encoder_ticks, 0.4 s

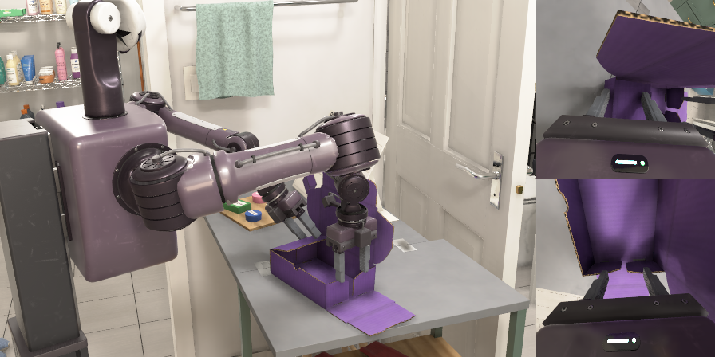R joints 102 22 -116 84 -69 12 58, 532 -110 75, 2 0 -100, 100 7 2, 63. L joints 89 49 -106 106 -38 -14 148, 557 100 83, 46 -38 -80, 2 -90 44, 57. Torso joints 717. Base. Camera -249 -1076 716, 48 82 -32, 85 -52 -4
3204,2298,730,3003,1262,2186,2705,63,3057,2609,846,3259,1615,1884,3730,57,717,0,0,2048

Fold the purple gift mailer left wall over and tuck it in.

3186,2289,720,2981,1270,2193,2692,64,3052,2481,819,3232,1513,1699,3780,42,716,0,0,2048
